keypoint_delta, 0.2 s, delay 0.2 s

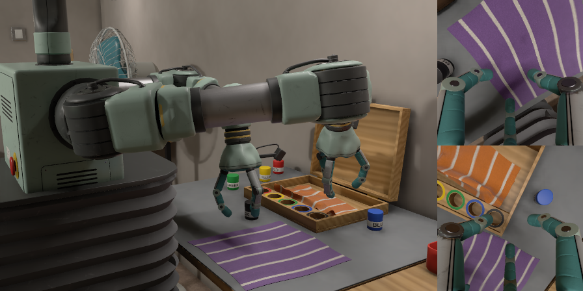R 271 336 1071, 10 96 27, 42 20 -88, 62, tips 0 -39 147, 34 20 146, -33 19 147. L 55 381 1034, 9 98 -18, 47 -20 -86, 62, tips 0 39 146, 33 -19 146, -33 -19 147. Base. Camera 451, 0 22 98, 100 1 0

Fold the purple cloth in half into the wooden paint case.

R445504411472503492479504486t500501500i500500500m500500500 L500500500t500500500i500500500m500500500 B500500500
